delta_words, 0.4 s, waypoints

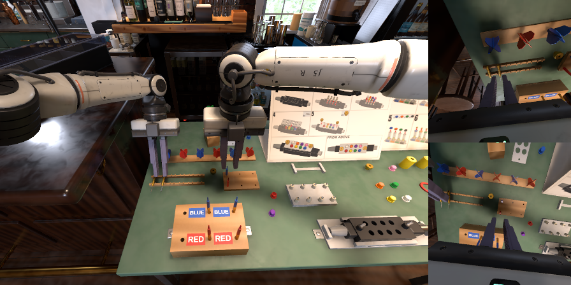R 42 372 306, 0 100 -1, 100 0 3, 20. L -168 448 334, 2 87 -50, 100 0 4, 17. Base. Camera 1351, 0 69 72, 100 0 0

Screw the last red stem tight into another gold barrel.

R right 1 down 48 away 3 tipaway 1 ccw 6 L right 1 down 3 tipaway 0 B500500500
